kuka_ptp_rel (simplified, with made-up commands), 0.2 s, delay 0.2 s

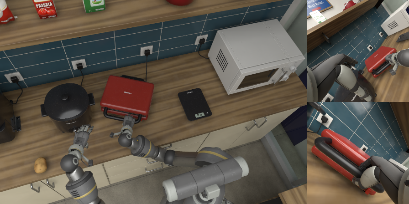R joints 49 -1 -15 92 -57 -101 63, 671 -255 68, 24 -40 -88, 25 -85 46, 1, tips 13 32 103, 17 45 104, 3 47 104, -10 43 102, -23 47 92. L joints 96 17 -42 60 98 -72 -39, 730 0 293, 12 -44 -89, -25 86 -45, 81, tips 13 10 103, 18 -89 104, 3 -89 105, -11 -90 102, -24 -88 86. Torso joints 220. Camera 321 302 1503, 16 -45 -88, -89 -46 7

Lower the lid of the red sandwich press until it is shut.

R: PTP_REL {A1 -0.17, A2 0.15, A3 -0.21, A4 -0.16, A5 -0.17, A6 0.41, A7 0.42}
R: GRIP(12.0)
R: SET_thumb({thumb_x -0.2, thumb_y -13.0, thumb_z 2.1})
R: SET_index({index_x 0.0, index_y 12.0, index_z 2.0})
R: SET_middle({middle_x 0.0, middle_y 11.5, middle_z 1.8})
R: SET_ring({ring_x -1.0, ring_y 10.1, ring_z 1.0})
R: SET_little({little_x -1.2, little_y 10.3, little_z 1.3})
L: PTP_REL {A1 0.03, A2 -0.05, A3 -0.01, A4 -0.11, A5 0.00, A6 -0.01, A7 -0.05}
L: GRIP(76.2)
L: SET_thumb({thumb_x 0.0, thumb_y -7.0, thumb_z 1.0})
L: SET_index({index_x 0.0, index_y 7.0, index_z 1.0})
L: SET_middle({middle_x 0.0, middle_y 7.0, middle_z 0.0})
L: SET_ring({ring_x 0.0, ring_y 7.0, ring_z 0.0})
L: SET_little({little_x 0.0, little_y 5.0, little_z 3.0})
